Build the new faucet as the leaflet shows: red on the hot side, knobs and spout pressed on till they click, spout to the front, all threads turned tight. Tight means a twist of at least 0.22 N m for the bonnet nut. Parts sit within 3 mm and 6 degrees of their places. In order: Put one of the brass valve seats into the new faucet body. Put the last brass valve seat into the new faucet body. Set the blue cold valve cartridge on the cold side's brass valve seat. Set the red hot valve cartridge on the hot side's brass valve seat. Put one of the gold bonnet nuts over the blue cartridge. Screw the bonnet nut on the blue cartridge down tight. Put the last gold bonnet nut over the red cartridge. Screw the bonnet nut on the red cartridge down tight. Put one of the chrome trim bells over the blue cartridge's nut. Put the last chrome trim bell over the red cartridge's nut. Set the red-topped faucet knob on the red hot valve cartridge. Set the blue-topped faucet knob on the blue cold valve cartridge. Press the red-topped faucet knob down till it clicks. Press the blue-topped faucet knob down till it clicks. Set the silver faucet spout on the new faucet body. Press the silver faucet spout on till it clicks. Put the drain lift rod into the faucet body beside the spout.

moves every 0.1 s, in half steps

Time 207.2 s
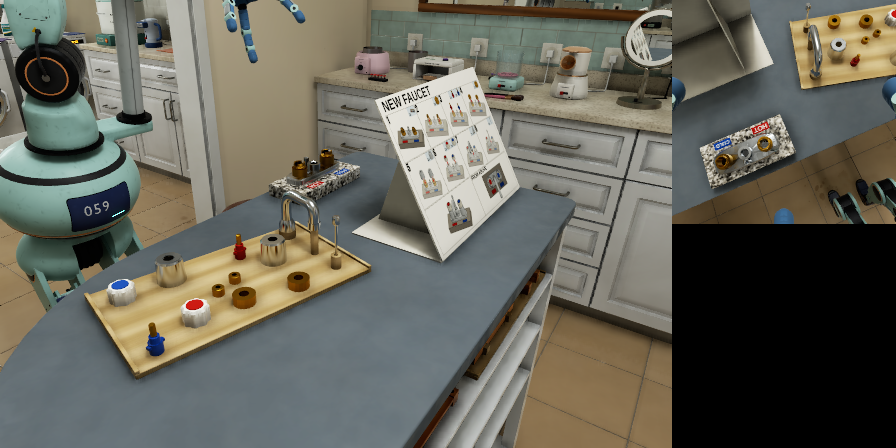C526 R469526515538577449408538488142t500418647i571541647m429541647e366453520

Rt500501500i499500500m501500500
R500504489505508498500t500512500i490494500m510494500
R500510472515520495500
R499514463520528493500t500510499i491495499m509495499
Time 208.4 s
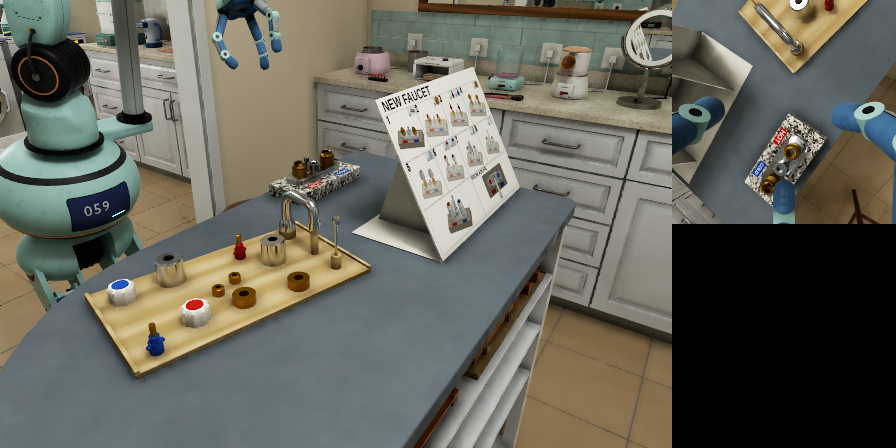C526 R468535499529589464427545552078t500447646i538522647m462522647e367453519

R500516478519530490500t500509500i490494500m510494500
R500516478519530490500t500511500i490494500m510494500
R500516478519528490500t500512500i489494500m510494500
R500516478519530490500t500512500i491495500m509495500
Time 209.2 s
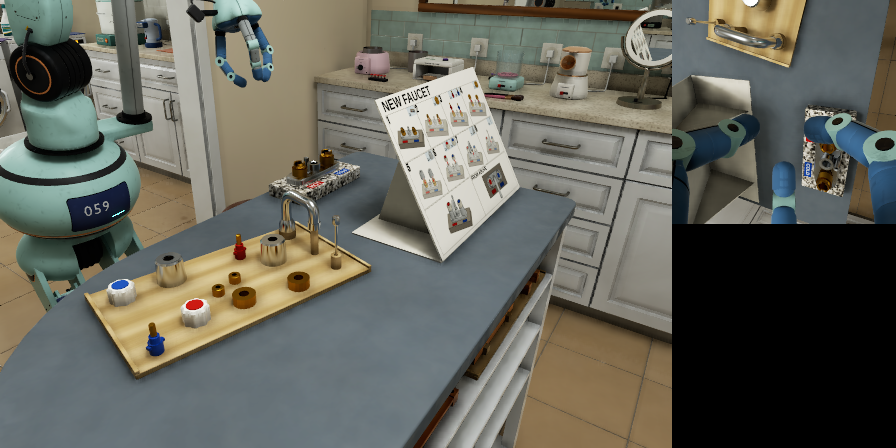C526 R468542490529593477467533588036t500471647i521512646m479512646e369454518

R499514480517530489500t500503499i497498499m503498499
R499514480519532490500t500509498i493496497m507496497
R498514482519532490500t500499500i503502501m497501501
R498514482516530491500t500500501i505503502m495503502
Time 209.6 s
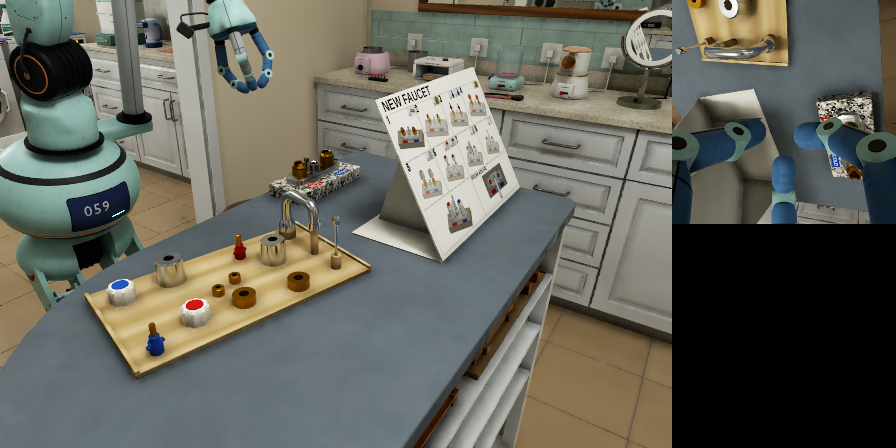C526 R468545486531593482491521597025t500475645i516509644m484509644e370454517

R498514482516530491500t500498502
R498516482516532491500
R498516482516532491500
R498514482517530489500i501501500
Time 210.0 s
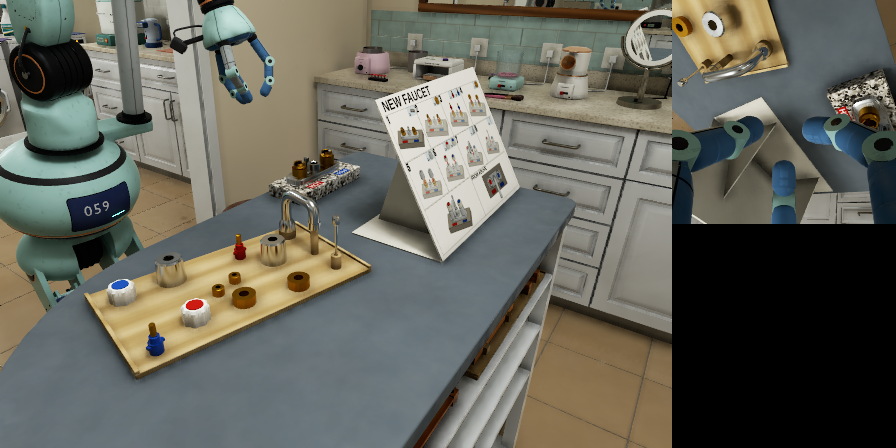C526 R468548482534593487516508598033t500475647i521512646m479512646e371454516

R498512482517530489500
R498512482516532491500
R500514483516532491500
R500514483516532491500
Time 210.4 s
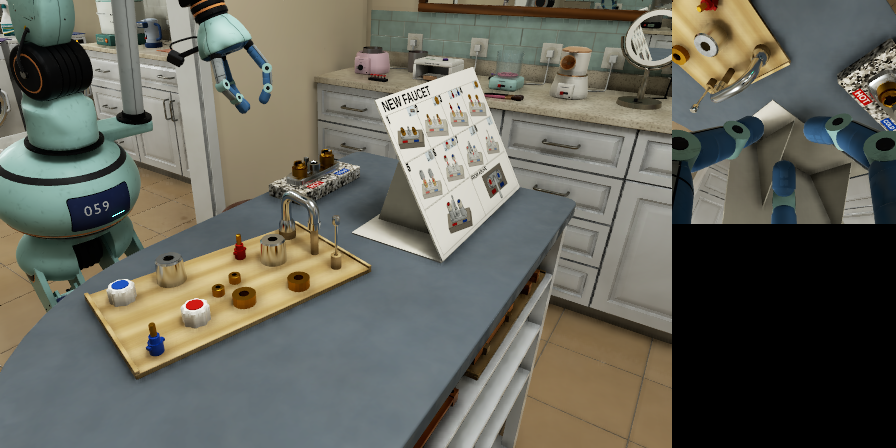C526 R468551478538592490539494592034t500475647i521513646m479512646e372455515

R500514483514532490500
R497514484516532491500
R497514484516532491500
R498514482515532493500
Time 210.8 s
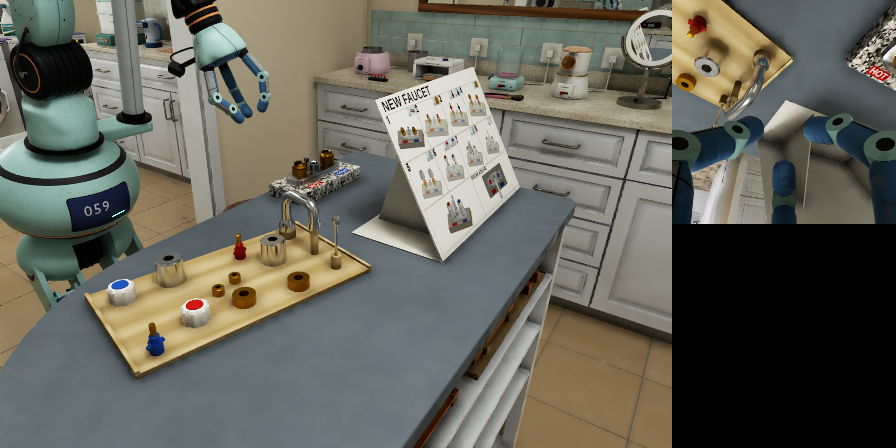C526 R467554475542590491559480578034t500475647i521513646m479512646e373455514

R500514483516532491500
R499512485514532490500
R497512484514532492500
R497514484515532493500
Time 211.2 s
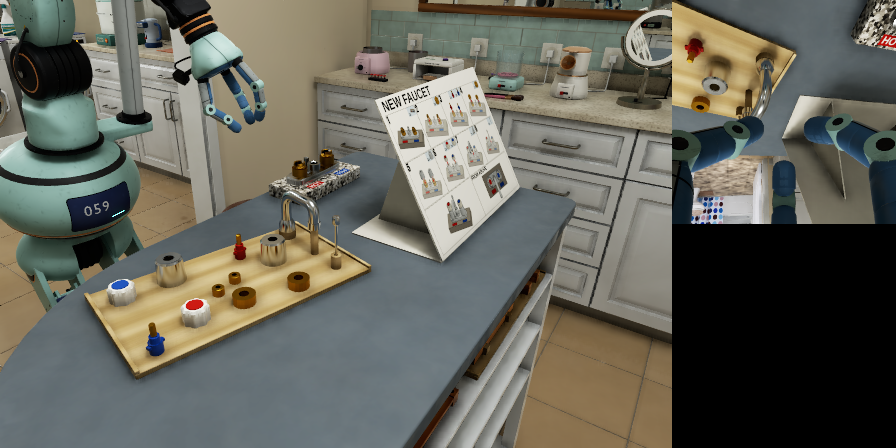C526 R467557471545589491574468559034t500475647i521513646m479512646e374456513

R500516483516532491500
R500516483516532491500
R497514484514532492500
R497512484514532492500
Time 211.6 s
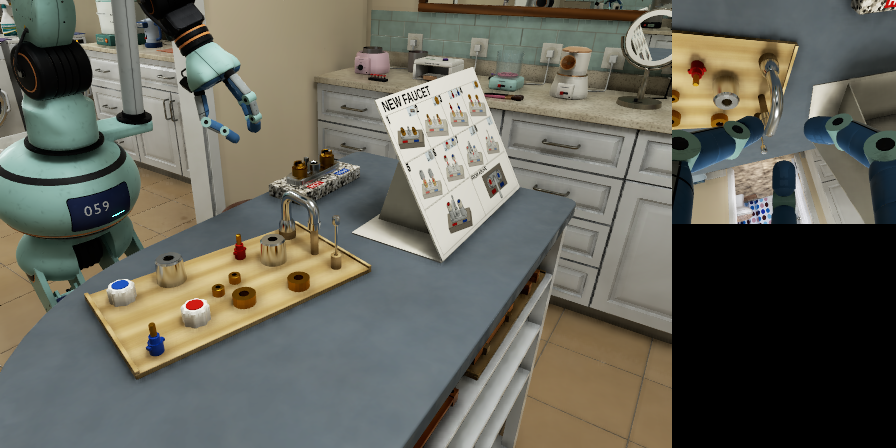C526 R467560467549587490584457534034t500475647i521513646m479512646e376456511

R499514485516532491500
R500516483516534491500
R498516482514534492500
R498514482514532492500
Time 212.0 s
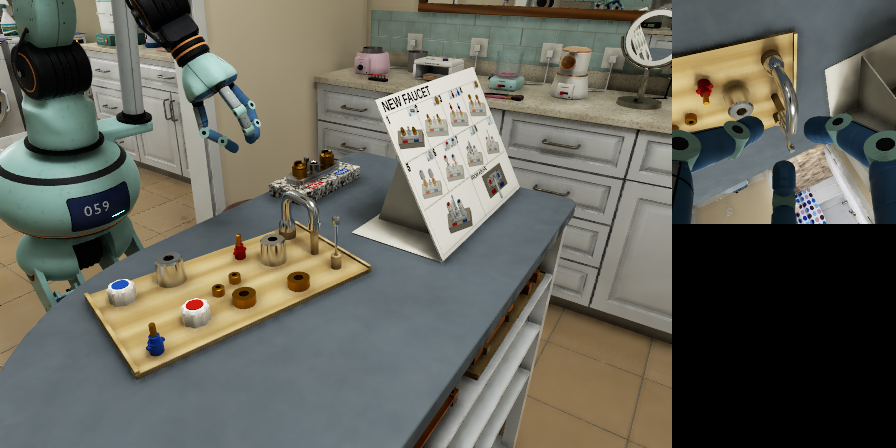C526 R467563463551585487586449507034t500475647i521513646m479512646e378457510

R499514485514532492500
R499514485514534492500
R498516482514532492500
R498516482514532492500
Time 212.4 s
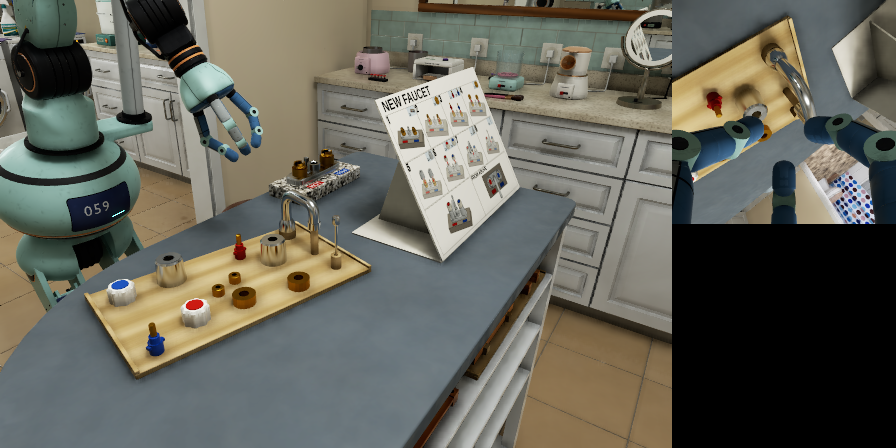C526 R467567459553583484581445480034t500475647i521513646m479512646e379458508

R498516482514534492500
R500514483514534492500
R500516483514534492500
R500516483514532492500
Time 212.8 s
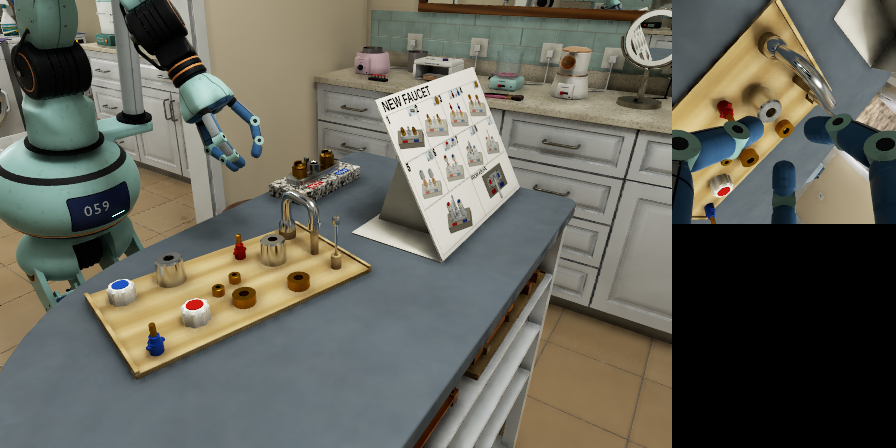C526 R467570455553582479569444454034t500475647i521513646m479512646e382459506

R499516480514532492500
R499516480514534492500
R501516481512534492500
R501516481512534492500
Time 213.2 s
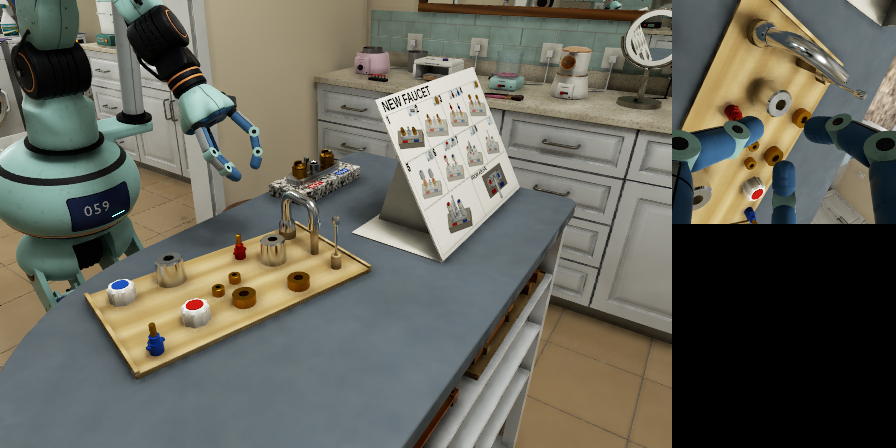C526 R467574451552581474551446433034t500475647i521513646m479512646e384461503

R499518480511534493500
R499512485508524495500
R500504494503510497500
hold
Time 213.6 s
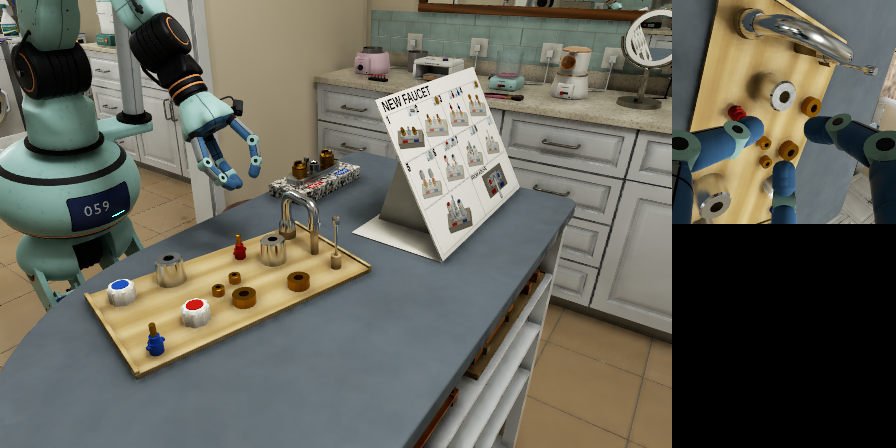C526 R467576448551581471539448424034t500475647i521513646m479512646e387462502

hold
R500502500500502500500
R499508491505514498500
R500514483511528493500
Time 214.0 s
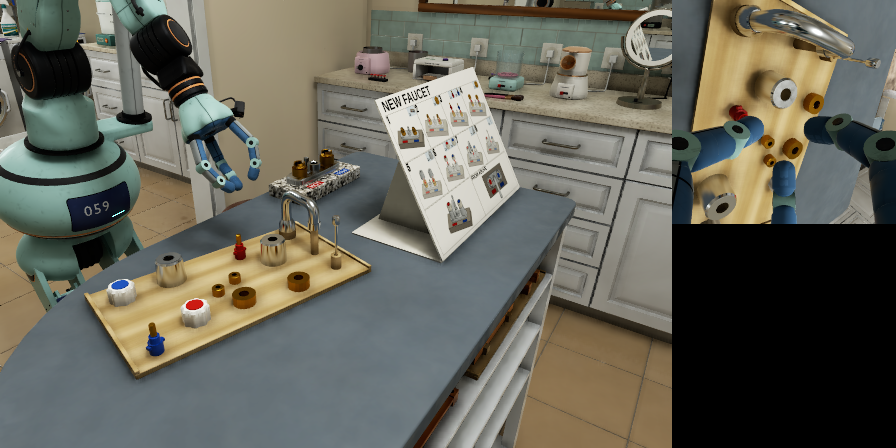C526 R466577447550581470533450420034t500475647i521513646m479512646e387463501

R500518478512534492500
R500520478511534493500
R500520478509534493500
R500520477509534493500
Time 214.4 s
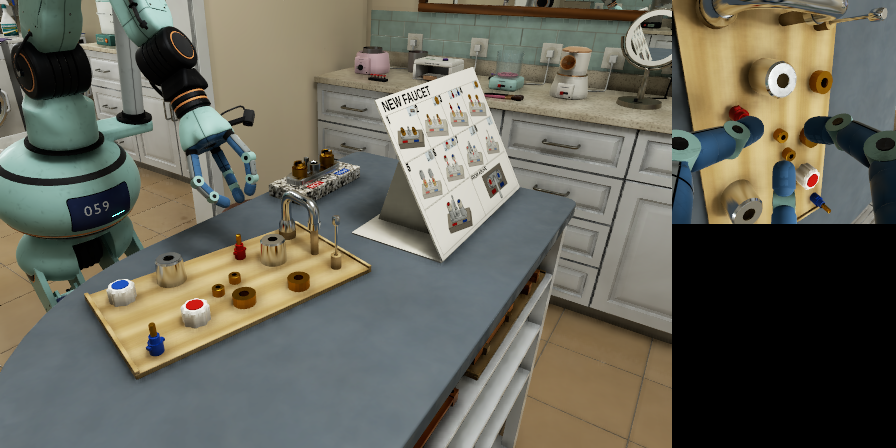C526 R466582442546581464508456410034t500475647i521513646m479512646e391465499

R501520475510536491500
R499520474509536493500
R499522474509534493500
R500522472509534493500
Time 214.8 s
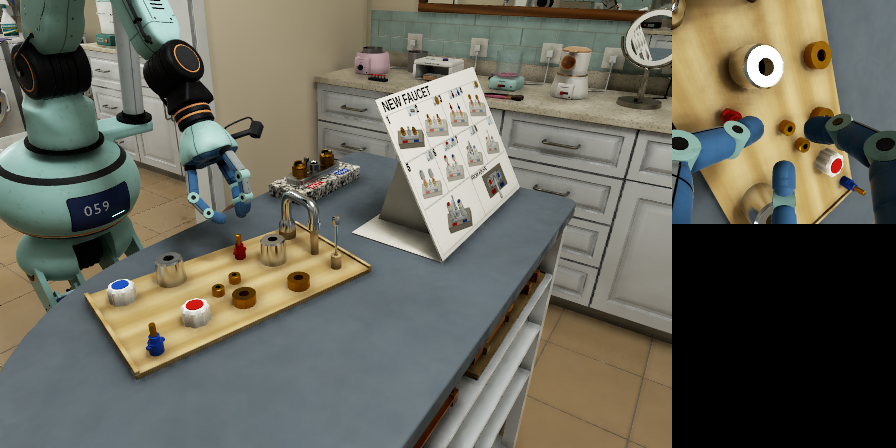C526 R466586436540582459481464409034t500475647i521513646m479512646e395469495

R501524468507536492500
R501526468507534492500
R500530470505530493500
R500530472504524495500
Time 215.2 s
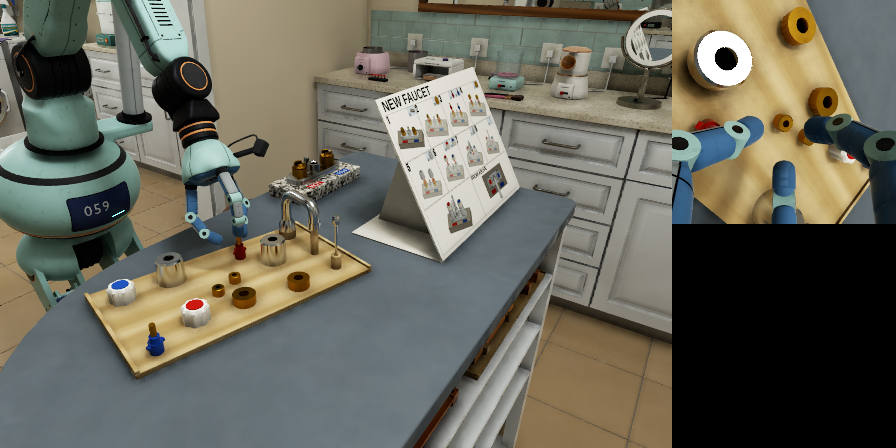C526 R466593429534582454457470415034t500475647i521513646m479512646e400474491

R500520483501514496500
hold
hold
R499500502500500500500
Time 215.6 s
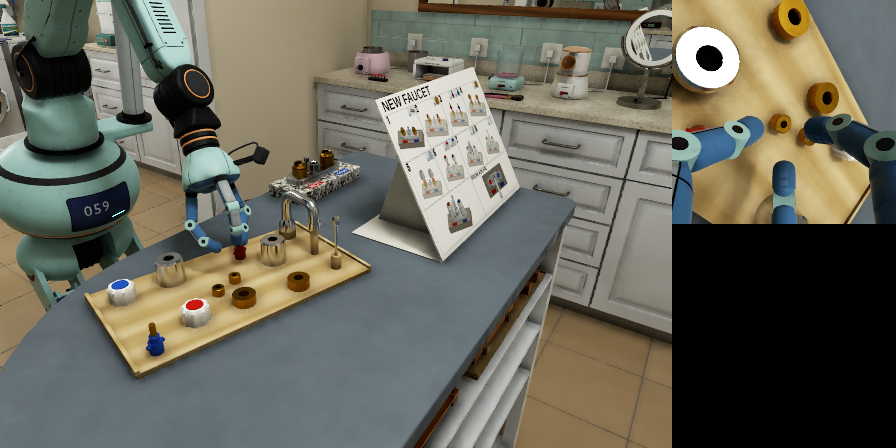C526 R466595428533582453453471416034t500475647i521513646m479512646e402476490

R501502498
R504516489
R507532477
R506538472
